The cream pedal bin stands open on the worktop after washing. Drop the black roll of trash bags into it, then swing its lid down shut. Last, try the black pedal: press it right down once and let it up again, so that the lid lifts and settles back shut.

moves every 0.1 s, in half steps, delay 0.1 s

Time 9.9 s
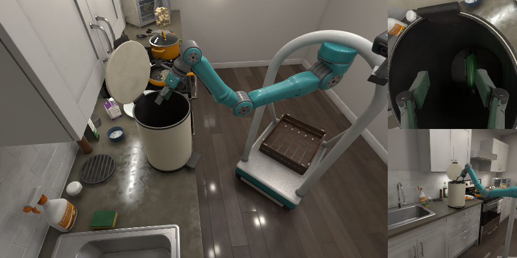C548 R462639422445581482531540586059

R496456603487506505460
R493458602487506505470
R485458599486504503500
R476454595484504499500
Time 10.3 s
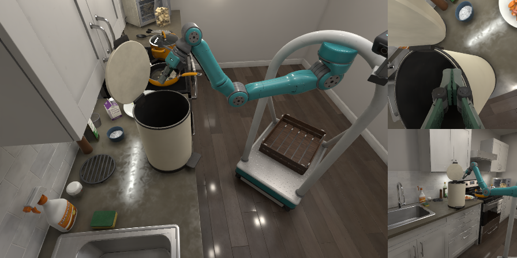C548 R460630445441577476534551579000

R464446585482504500500
R454438568481502503500
R442430540479500504500
R436426514478500505500
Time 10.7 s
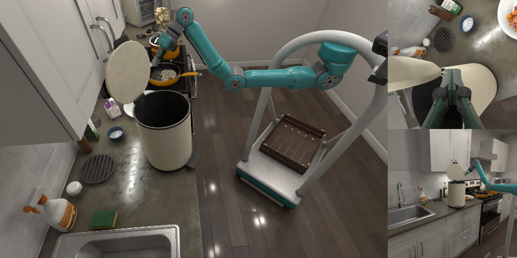C548 R451620461441574468535560572000

R440424483477498507500
R447428457476498510500
R466448446479498508500
R488468445487496506500
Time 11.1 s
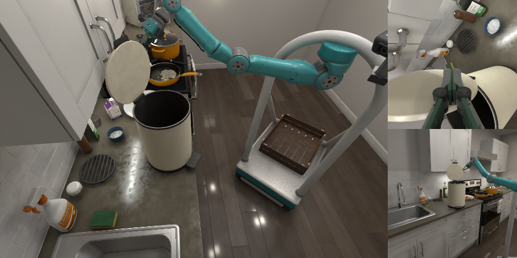C548 R436603457439564453532574560000

R520478452496498502500
R552482461503500496500
R570490465504502496500
R577496461506500495500
